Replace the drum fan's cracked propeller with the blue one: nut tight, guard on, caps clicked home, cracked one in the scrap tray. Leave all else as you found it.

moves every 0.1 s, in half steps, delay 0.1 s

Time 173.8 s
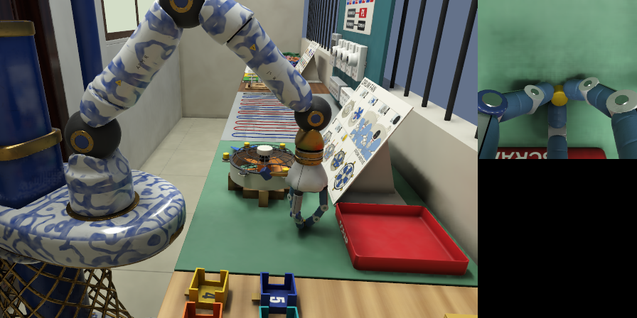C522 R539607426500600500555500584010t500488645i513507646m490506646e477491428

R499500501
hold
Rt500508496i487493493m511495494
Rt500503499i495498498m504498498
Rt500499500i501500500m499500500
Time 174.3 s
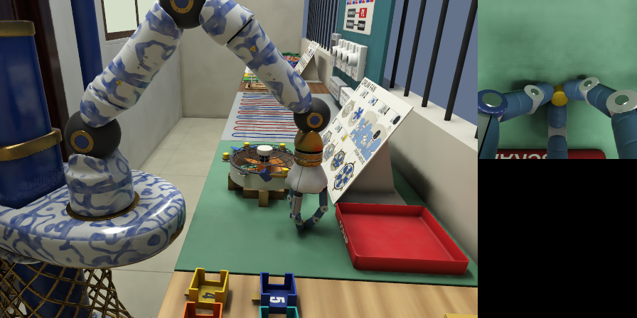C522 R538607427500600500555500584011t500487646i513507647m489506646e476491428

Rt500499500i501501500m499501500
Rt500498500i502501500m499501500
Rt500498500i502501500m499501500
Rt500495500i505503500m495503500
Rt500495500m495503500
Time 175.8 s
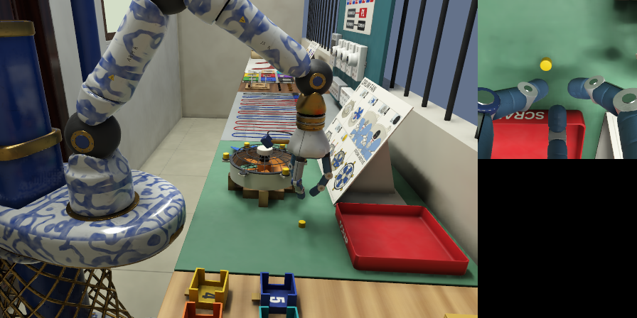C522 R539585434501600500555500584020t500483646i516509646m485509646e467484431

R511434574t500504498i493496497m506497497
R512444584t500507497i489494495m510494495
R512452589t500499501i501501501m499501501
R512464595t500495502i505503503m494503503e511510537
R513478593t500494503e517514540
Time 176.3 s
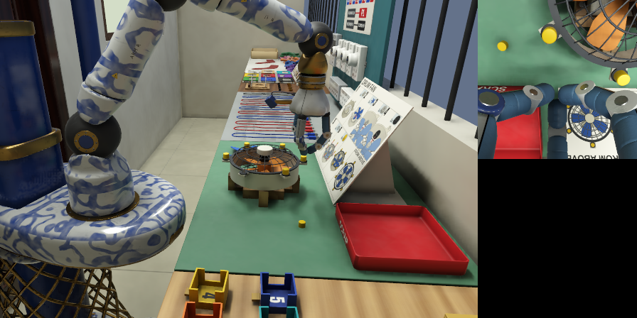C522 R543570456500600500555500584012t500485645i512507645m489507645e466484439

R512496584
R509512569
R505528542
R501536518
R500524503
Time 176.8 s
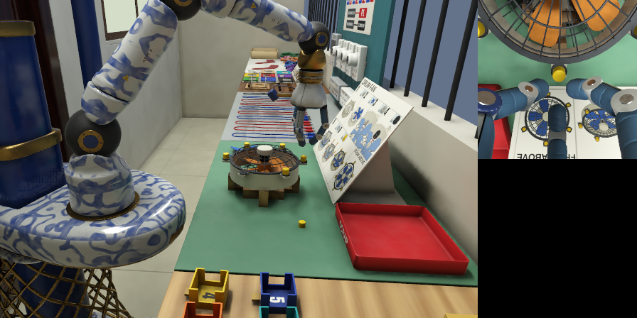C522 R545574471500600500555500584020t500482647i515509646m485509646e471488445

hold
hold
hold
hold
R501520499
R501540496
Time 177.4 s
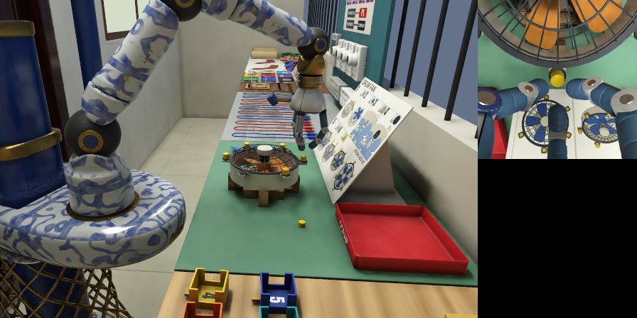C522 R545577471500600500555500584020t500482647i515509646m485509646e471489445

R503544497
R499532499
R499516499
hold
R500500500
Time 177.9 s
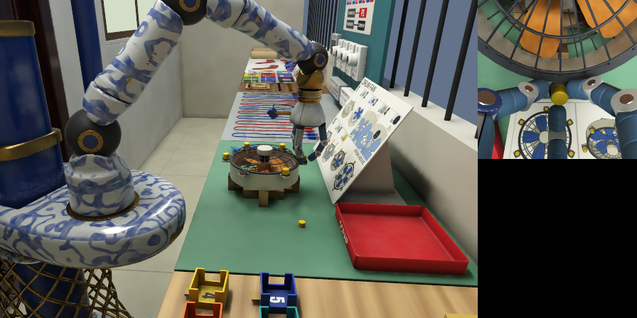C522 R545584471500600500555500584020t500482647i516509646m484509646e473490446

Rt500503500i498499500m502499500
Rt500505500i496498500m504498500
Rt500505500
Rt500505500i500499500m504498500
Rt500500499i501500500m504498501
Rt500501499i498498499m501500500
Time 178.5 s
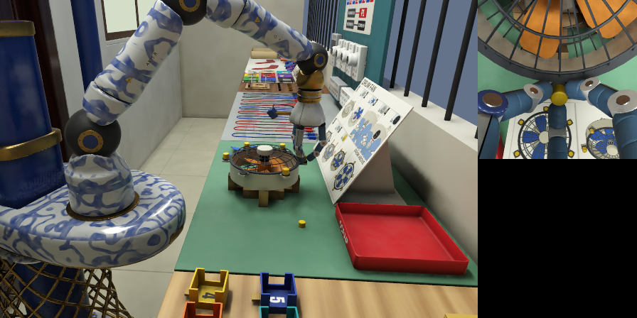C522 R545584471500600500555500584014t500487647i515509647m488507647e473490446

Rt500506497i491495496m506496496
Rt500511496i486492493m510494493
Rm511494493
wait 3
Rt500509495
hold
hold
R500484500
R501470501
R504458510i487492493
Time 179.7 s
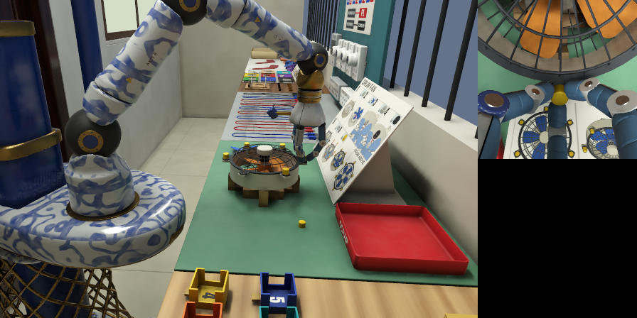C522 R545582471500600500555500584011t500488646i513508647m489506646e473490445

R505456526t500508496
R511468554
R516486577m510495495
R520508589t500509496i486491492m512494494
R520522595t500508496i487492493m510495495
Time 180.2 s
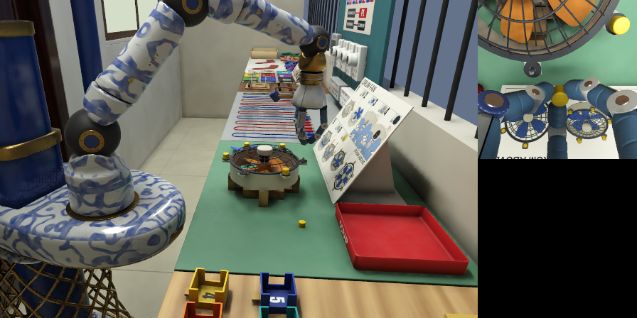C522 R548575483500600500555500584010t500488646i513508647m489506646e476495452

R519542591t500509496i486491492m512494494
R516558582t500511494i484491490m513494492
R514576562t500512494i482490490m515493491
R511588545
R505590526
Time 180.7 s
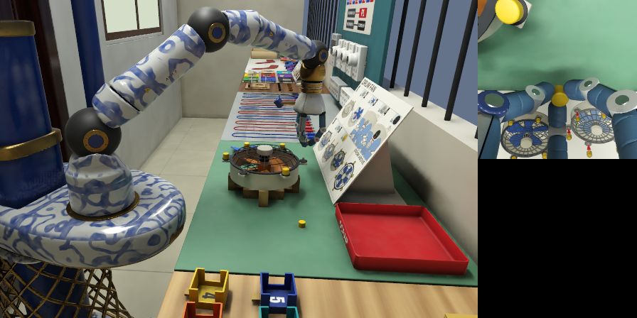C522 R552589504500600499555501584010t500489646i513507647m490506646e485509464

R503584511
R501566501
R500546500
R499522499
Rt500507497i487493493m509496495
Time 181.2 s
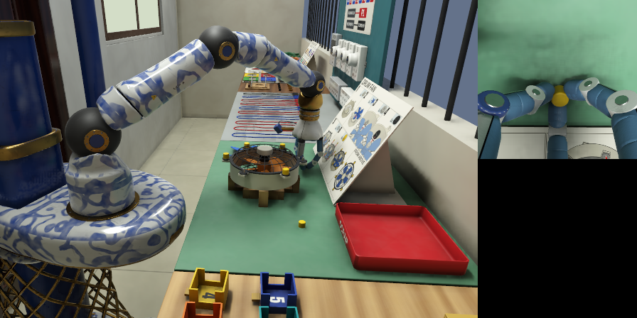C522 R553607507500600500555500584010t500489646i513508647m490506646e488515466

R500500497
hold
R500500500t501508496m510496495
hold
hold
hold
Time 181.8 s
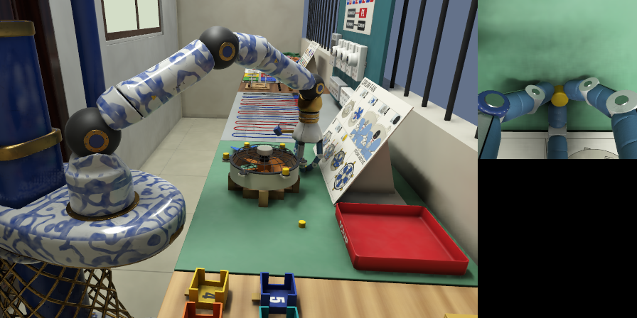C522 R553607507500600500555500584010t500488646i513508647m490506646e488515466

hold
Rt500504498i493496497m505498498
Rt500499500i499500500m501500500
Ri501500500m499500500
Rt500499500i502501500m499501500
R500502500t500498500i502501500m499501500
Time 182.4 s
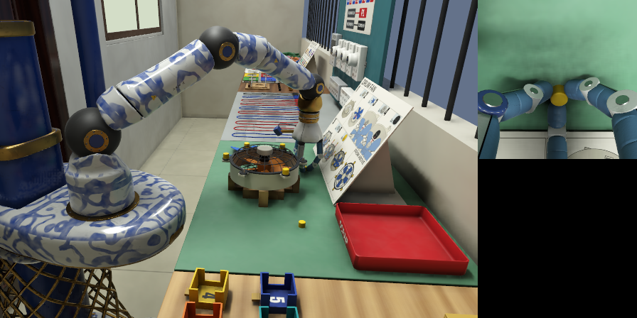C522 R553607507500600500555500584014t500486647i514508647m488507646e488515466

Rt500497500i503502500m498502500
Rt500492500i506504500m495504500
Rt500491500i506504500m495503500
Rt500492500i506504500
Rt500494500
